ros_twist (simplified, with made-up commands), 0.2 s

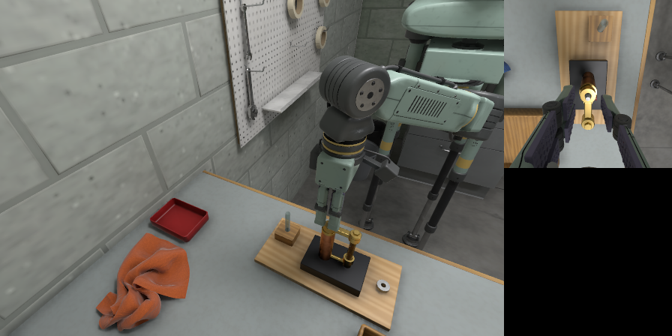R 847 -160 180, 1 0 -100, -100 -1 -1, 34. Base. Camera 1203 -82 559, -64 -47 -61, -54 84 -7

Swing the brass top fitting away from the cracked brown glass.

twist: {linear: {x: 0.000, y: 0.002, z: -0.096}, angular: {x: 0.00, y: 0.00, z: 0.00}}
gripper: {position: 0.034}
cmd_vel: {linear: {x: 0.000, y: 0.000}, angular: {z: 0.00}}
